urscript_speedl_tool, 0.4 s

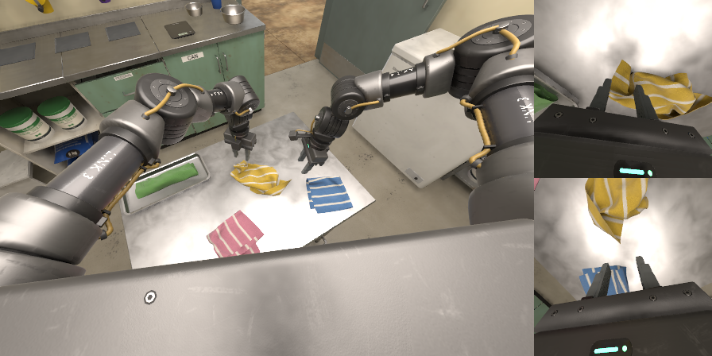R 138 579 389, -21 98 -2, -15 -1 99, 45. L -100 625 465, -4 100 -9, 94 1 -35, 40. Base. Head -7 60. Camera 1535, 1 87 50, 100 -1 0

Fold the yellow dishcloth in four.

speedl(in_tool([0.000, 0.000, 0.000, 0.00, 0.00, 0.00]), a=5) # right
rq_move(150) # right
speedl(in_tool([0.007, -0.005, 0.002, -0.04, 0.03, -0.65]), a=5) # left
rq_move(161) # left
set_base([0.000, 0.000, 0.000])
set_head([0.00, 0.00])
